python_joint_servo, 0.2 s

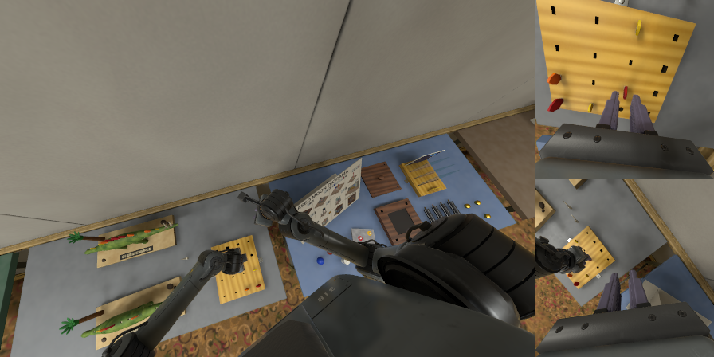R joints -13 9 -34 131 20 -99 150, 325 -68 320, 21 21 -95, 70 -71 0, 18. L joints 26 30 -84 90 -51 -51 21, 240 109 61, 0 0 -100, 95 -30 0, 23. Torso joints 707. Base. Camera 206 -31 995, 30 -20 -93, -56 -83 0
right.servo_j([-0.228, 0.150, -0.585, 2.283, 0.354, -1.724, 2.622])
right.gripper.move(0.018)
left.servo_j([0.462, 0.516, -1.475, 1.574, -0.897, -0.895, 0.369])
left.gripper.move(0.023)
torso.move(0.707)
base.move(0.000, 0.000, 0.000)

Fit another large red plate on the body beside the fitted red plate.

left.servo_j([0.460, 0.496, -1.499, 1.516, -0.832, -0.872, 0.319])
